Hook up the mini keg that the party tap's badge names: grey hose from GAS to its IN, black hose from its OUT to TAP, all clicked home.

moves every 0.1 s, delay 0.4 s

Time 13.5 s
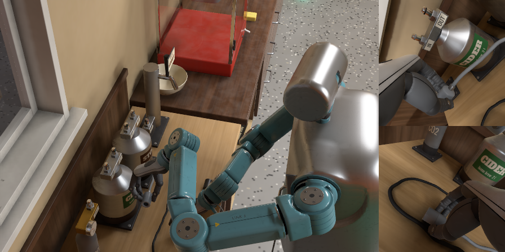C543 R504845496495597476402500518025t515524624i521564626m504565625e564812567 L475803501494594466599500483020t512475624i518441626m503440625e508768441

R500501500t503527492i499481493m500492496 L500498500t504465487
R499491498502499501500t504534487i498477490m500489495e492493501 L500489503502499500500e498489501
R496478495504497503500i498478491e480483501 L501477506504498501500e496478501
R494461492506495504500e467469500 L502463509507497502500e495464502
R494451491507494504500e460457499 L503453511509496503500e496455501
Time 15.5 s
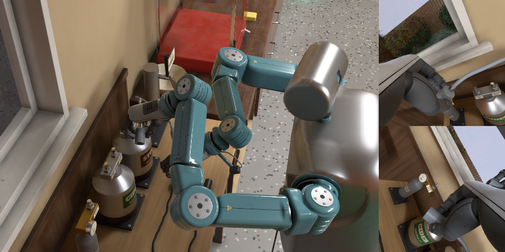C543 R497772498466592520408472472020t516527624i517562625m503560624e536735568 L473740503479596519597518516020t509475624i519441626m504439625e509734435

R499480531514489508500e513486531 L490497473515493505500
R497487533515489508500 L489504473516493505500
R495491535515490508500 L488509473516493505500t508465487m500511496
R494495537514490508500 L489514473515492505500
R494499539514490508500 L490519474515492505500
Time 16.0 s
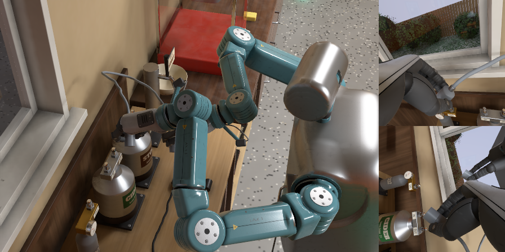C543 R496756511448579533420470448020t516527624i517562625m503560624e541724580 L467732491466585540592520534020t509475624i519441626m504439625e512738422

R492505542514490508500 L489524476515493505500m501510496
R489510543514490508500e524513545 L489529477516493505500
R487515544514490508500e526517543 L489534479516492505500
R485520545514490508500e528521542 L490537482515492505500
R482524545514490508500 L491541485515493505500
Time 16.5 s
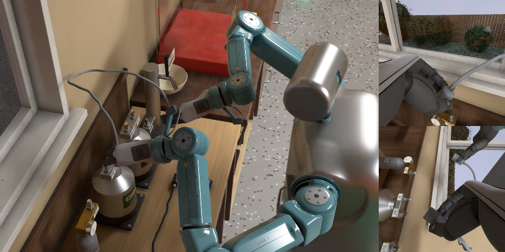C543 R493752531431560540437475427020t516527624i517562625m503561624e549723600 L461738477453568557585516551020t510475624i519441626m503439625e519750406

R480527545513490507500 L492545489514493505500
R479529543512490507500 L494546492514493504500
R479531541511491507500 L495545495513494504500e513518495
R482527532509493506500 L496537498510495503500
R487520522507495504500 L497527500507497502500
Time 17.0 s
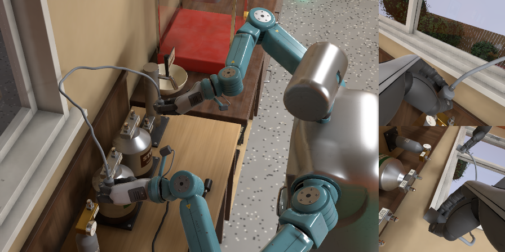C543 R484761554416539538455488412020t516527624i517562625m503561624e563733621 L455756468440545566576507565020t510475624i519441626m503439625e531763393

R493511511 L498514500504498501500
R497503504
hold
hold
hold
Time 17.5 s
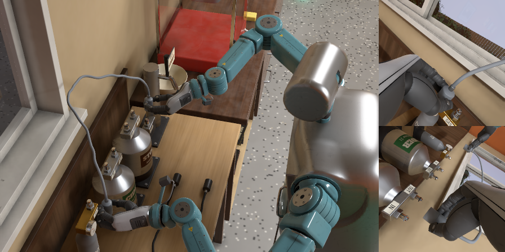C543 R475774571408524532467500405020t516527624i517562625m503561624e574746631 L453774467432530567570499571020t510475624i519441626m503439625e537773391

hold
hold
hold
hold
R499500500 L499500502
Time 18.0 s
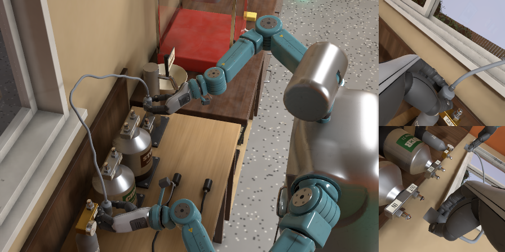C543 R475773571408525532467500406020t516527624i517562625m503561624e573746631 L453774467432530567570499572020t510475624i519441626m503439625e537773391

R495500502501500500500 L492500508
R489499504502500500500 L484499516
R484499506502500500500 L478499523
R482499507502500499500 L475501526
R481501507502500499500 L474505526e478509529
R482502506502500499500 L476508524
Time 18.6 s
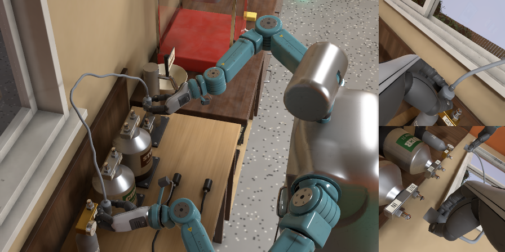C543 R474773571408524532467501406020t516527624i517562625m503561624e572745631 L450774469432530567570499572020t510475624i519441626m503439625e534775395

R484507506502500500500e491499494 L484511516
R487510505 L493512508
R492511503 L498513502
R497509501 L499513500499500500500
R500510500 L500513500497500501500
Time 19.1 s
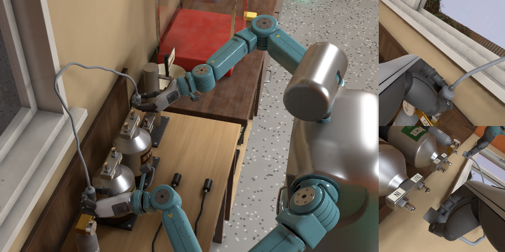C543 R464774575409524533467505406020t516527624i517562625m503561624e568744628 L438776482432530567570499572020t510475624i519441626m503439625e524781408

R500511500 L501513501495500503500
R500513500498500502500 L500515502492500505500
R500514500495500504500 L500517503490500505500
R500517501491499507500 L499516503490500505500e501503502
R499518502489499509500 L499518503491501504500
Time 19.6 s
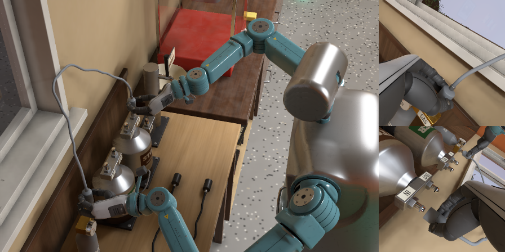C543 R462779576409524533467505406020t516527624i517562625m503561624e566748627 L437783483431531566570502572020t512475624i519441626m503439625e525784409

R499520503489499508500 L498520503492501502500t504465487i501524490m501510496
R499517503491499507500 L498521503494500500500
R499518503493499504500 L498520503497500498500
R498519503495500502500 L497519503500500496500
R498519503498500500500
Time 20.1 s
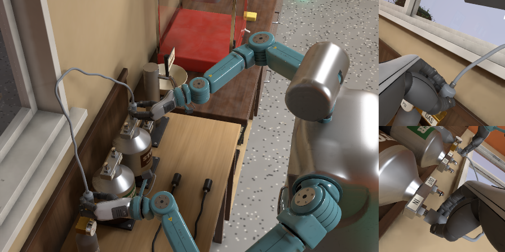C543 R462784576406518530468492405020t512527624i517561625m503562625e569763628 L437785483428532562569519570019t517474624i519439626m503440625e525785410

R498520503501501499500 L497516503500500496500
hold
hold
R499514503500500497500
hold
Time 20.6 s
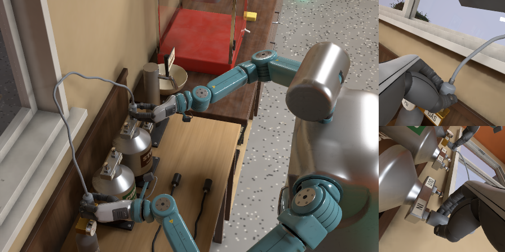C543 R462786576404510527471479406020t505529623i516562626m503565626e573777626 L437787483428533561568522569017t522472624i515438626m504440624e526786410

hold
R498508501505500492500 L497511502505500494500
R498502500510501487500 L497505501510500491500
R498497500513501485500 L497501500513500490500
R498495500513501486500t509530489m501488495 L498497500513500491500
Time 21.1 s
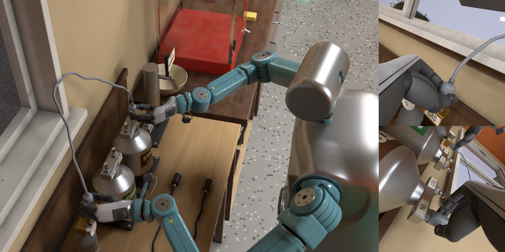C543 R462787576404510528471481406020t505529622i516563626m503565626e573777626 L437787483428533561568522569017t522472624i515438626m504440624e526786410

R498496501509501490500 L499497500510500494500
R499497501t504531488m501491496 Lt503465486i504523490
hold
Rt502532487i503476490 Lt506465486
L499497501
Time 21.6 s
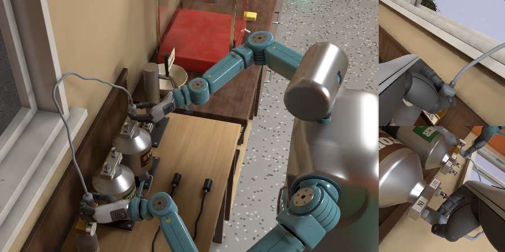C543 R462786575408523532468503405020t512527624i517562626m503562625e567753627 L437786482431531566570502572019t517474625i516440626m504440624e526785409

Rt500531488
R499499501t500516496i502487496m500496499 Lt503481495i496512496m500505498
R499500501t501500500i501500500m500499500 L499498501t499500500i499500500m500501500
R499501501t500499500i500501500m500501500 L499499501t500501500i500499500m500499500
Rt500499500i499502500m500502500 Lt501501500i501498500m500498500
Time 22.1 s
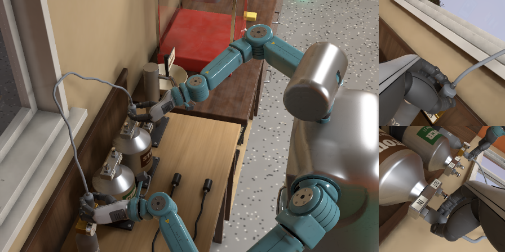C543 R462786575409524532468505405020t513527624i517562626m504562625e566752627 L437787482432530567570499572019t516475625i525442626m504440624e526785409

R503500499t500499500i499502500m500502500 L503499498500500500500t501501500i501498500m500498500
R511497496t500498500i499502500m500503500 L509496492t501502500i501497500m500497500e504494489
R521492492498503499500t500493500i501509500m500508500 L514492485498502499500t500505499i499488499m500491500
R528487490494508497500t501489500i501513499m500513500 L516488481494505498500t500508499i497482498m500486500
R530486488491512496500t502490500i501512499m500512500e502489501 L518487481491508498500t499509499i497483499m500486500
R531488486490515495500t502495500i503507499 L520490484489510497500t499505500i497491500m500491501
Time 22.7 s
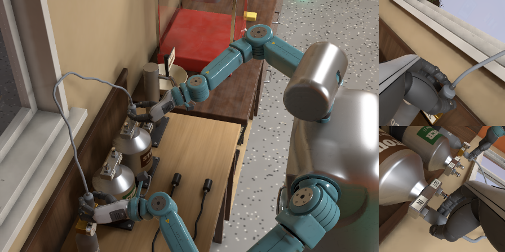C543 R462785575409524533468505406026t513525624i516566626m504565626e567752627 L438786482432530567570499572025t516478625i526439626m504437625e526785409

R530492486490515494500i503503500 L523494488488511497500
R528496486490515494500i503501500 L525498493488511496500
R526500487489516495500 L526503498489511496500t500499500
R523505487489516495500 L526507502489511497500
R520509488489516495500 L527512506488512497500i499500500
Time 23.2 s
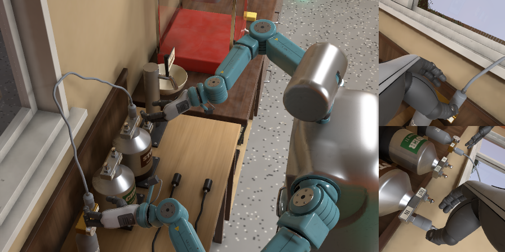C543 R479779569419536546449495414051t515514624i520580625m504580626e568748628 L449781473443543570579507561052t515488624i522419625m504420625e534774394

R518512488490516495500 L528515509488511496500e506490493
R516516488490516495500 L529518512488511496500
R513519489489516495500e480510479 L529520515489511497500
R511522490489516495500 L529523517489511497500
R509524490489515494500 L530524519488511497500
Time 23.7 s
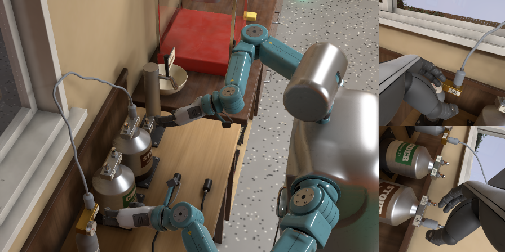C543 R491783563438553558426486434051t515514624i521580625m504580626e559750621 L464786474460561568590512542052t515487624i521419625m504420626e539767388

R507526491489515494500 L530526521488511496500
R505528492490515495500 L530527522489511496500
R503530492490516495500 L529528522489511496500
R501532493489516495500e493522484 L529528522488511497500
R499533494489515495500 L529528522488511497500
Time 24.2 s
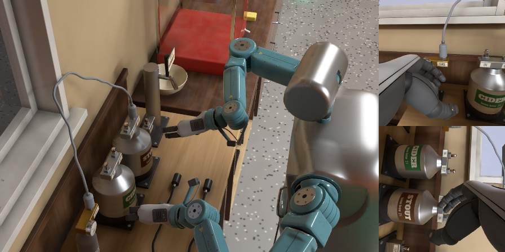C543 R498795558461570560410483460051t515514624i521580625m504580626e550758611 L480798483476576560597514521052t515487624i521419625m504420626e537769389

R498534496489515495500 L528527521488511497500
R496534496489515495500 L527526520489511496500
R494534497489515495500 L526525518489511496500e487512521
R493534498489515495500 L525524516488511496500e487510521
R491534499489515495500 L523522514488511497500e488509521
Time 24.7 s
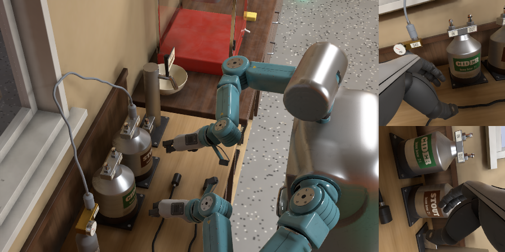C543 R499812554484584553401487490051t515514624i521580625m504580626e547771603 L496813494491589546599510499052t515487624i521419625m504420626e531778398

R492530500491513496500 L519518511490509497500e490507518
R493522501493510497500 L514512506493507498500
R495513501495506498500 L508507503495504499500
R498506500
hold
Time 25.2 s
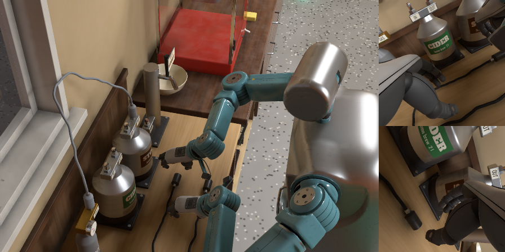C543 R497828553503592539401496517051t515514624i521580625m504580626e548780598 L508824501503596529598503480052t515487624i521419625m504420626e526782407

hold
hold
R500510501t500503500i500497500m500497500
R499521502t500505500i500495500m500495500
R499527502t500505500m500495500e503508498
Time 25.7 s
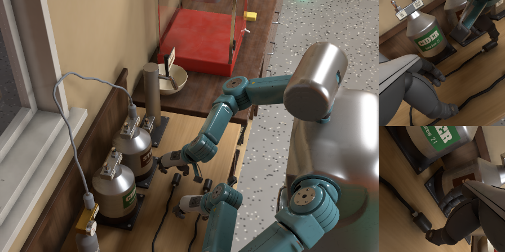C543 R495833552508594533403500524051t515514624i521580625m504580626e548783596 L511827501506597523597500475052t515487624i521419625m504420626e524784411

R500526501t500504500i500495500m500495500
R500519501t500504500i500495500m500495500
R500511500i500496500m500495500
R500504500t500503500i500496500m500494500
Rt500504500i500496500m500494500
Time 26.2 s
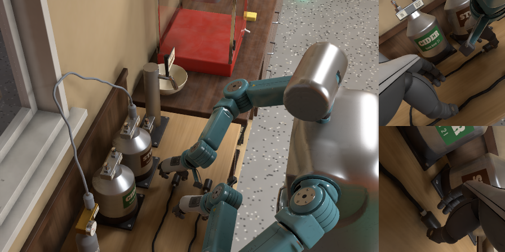C543 R495843553508594533403500524041t515519624i521575625m504574626e550787595 L511827501506597523597500475052t515487624i521419625m504420626e524784411

Ri500496500m500494500
Rt500504500i500496500m500494500
Rt500504500i500496500m500494500
R500501500t500499500i500495500m500499499
Ri500495500
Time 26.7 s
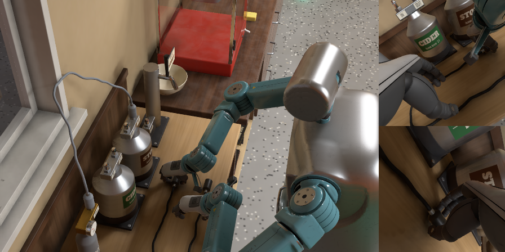C543 R495846553508594533403500524028t516524624i521568625m504565626e550788595 L511827501506597523597500475052t515487624i521419625m504420626e524784411

Ri500495500
Ri500495500
R501499500i500494500
R501491500t500503500i500498499
R500480500t501515497i500492497m501497499
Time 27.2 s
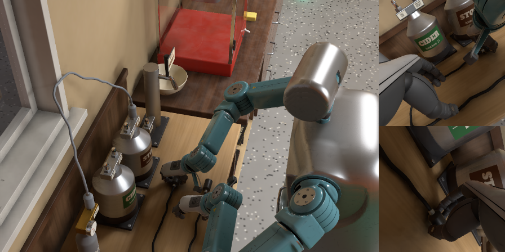C543 R495846553508594533403499524025t516523624i521563626m504563625e550788595 L511827501506597523597500475052t515487624i521419625m504420626e524784411

R499465500t502525493i499487494m501493497
R500455500t501521494i499488495m500494498e492479505 L501500502
R500450500t502522493i499485494m500493497e491476505 L504502513
R500450500e491476503 L507505526
R500451500t502524492i500483493m500492497 L510508539
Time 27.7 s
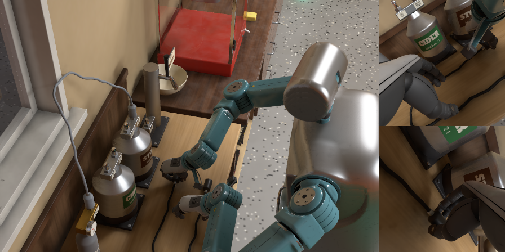C543 R495840553508594533403500524022t515525624i521560625m504563625e550787596 L511827501506597523597500475052t515487624i521419625m504420626e524784411

R500452500t503527491i499481493m500491497e491472502 L512509548
R500458500t503530489i499479491m501490496e491468502 L513510552
R500467500m501490496e493469502 L512509551
R500482500e497481501 L511507542
Ri497480491 L508505531
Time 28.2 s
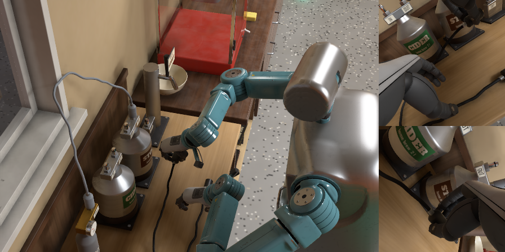C543 R495812553508594533403500524020t515526624i521560625m504562625e545772598 L515830516506597523597500475052t515487624i521419625m504420626e520791427

R500500500 L504503516
hold
L500500500
hold
hold
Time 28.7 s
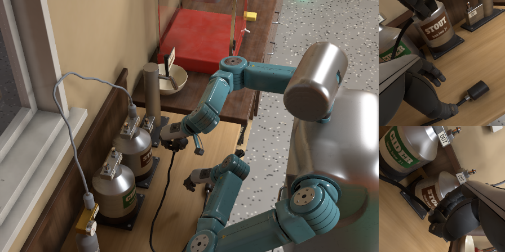C543 R495803553508594533403500524020t515526624i522560625m504562625e543764599 L519833535506597523597500475052t515487624i521419625m504420626e520796448

L502504506500499500500t500495500i500505500m500506500
L505508512500498500500
L508512517500497500500t500495500i500505500m500506500
L507515519500496500500t500496500i500505500m500506500e507507522
L507519518500496500500t500496500i500505500m500506500e508507520
Rt504531488 L506520516500497500500t500496500i500505500m500506500e509508516
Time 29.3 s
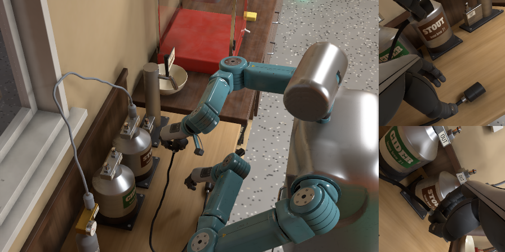C543 R495804553508594533403500524020t515526624i522560625m504562625e543764599 L520835538506597523597500476044t515483624i521423625m504424626e521797451

L504518511t500496500i500505500m500506500e508507510
L501513507t500496500i500505500m500506500e505505505
L501507503t500496500i500505500m500506500e502503502
Lt500495500i500505500m500506500e501501500
Lt499500500i500505500m500501500
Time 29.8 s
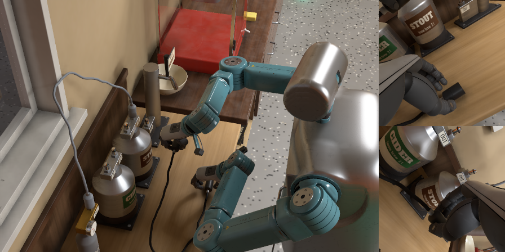C543 R495804553508594533403500524020t516526624i522560625m504562625e543764599 L523843546504597523598500482032t515478624i521430625m504432626e525801459

Li500505500
L500502499t500491498i500504499m500504498
R499498500 L500500499t502478494i500509496m500508497
R498488498499501502500e498490499 L498490500499501502500t503467489i499516493m500511496
R497475495497503504500e496484498 L496477500498503504500t503467487i499519492m501512495
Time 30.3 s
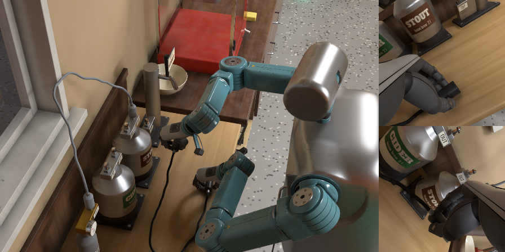C543 R495804553508594533403500524020t516526624i522560625m504562625e543764599 L524845547504597523598500482024t515477625i521437626m504438626e526802461

R496460492496504507500e496480497 L495461501497506507500
R495450491494505509500e496478495 L493451500495509509500t503469488
R495444491493505511500e497475495 L492444499494510511500i499520492m500513495
R496443492493504511500e498475497 L492444498493510511500
R497444493492503512500e499475497 L492444497493511512500
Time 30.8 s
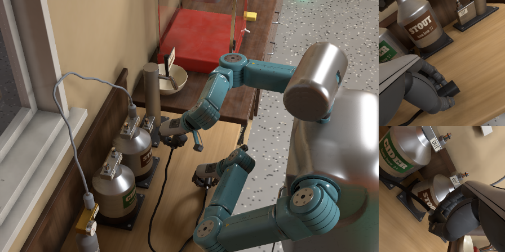C543 R494797552505595530404497527020t516526624i522560625m504562625e542761599 L522840547501598521598503479019t516472624i521437625m504439625e524800461

R498446494491502512500e502476502 L492444495493511513500
R500448496490501512500 L491444493493512513500
R501451498490500512500 L491446492493512513500e484452497
R501456500490499512500 L490450491492512514500e484443492
R501461502489499512500 L490453490492512514500e487439488
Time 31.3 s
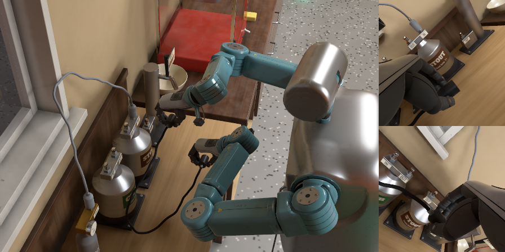C543 R491768547487598518408482535020t516526624i522560625m504562625e541748596 L518811546484598512590519460019t516473624i519437625m503439626e515785465

R503466504488498511500 L490457488492512514500e492448483
R504471504487498511500 L490460487493513514500e496461479
R504477506487499510500 L489463487493513514500e498470477
R503484507487499509500 L489467487492512513500t501469487e499475476
R503490508487499509500 L488471486492512513500e501479474
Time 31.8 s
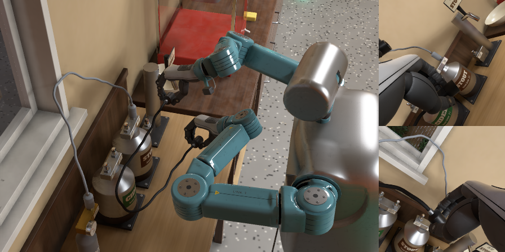C543 R491745546467594499413470539020t516526624i522560625m504562625e544740600 L512784541462592505572533439019t517473624i519437625m503439626e508759463

R504494509486500509500 L488475485493512514500
R505501510486502508500 L487479485493512514500e501493468
R504507511485503507500t505530489 L486482485493513514500
R503514511485505507500 L484487485492513514500
R503519511485506507500 L484490485492512514500t500469488
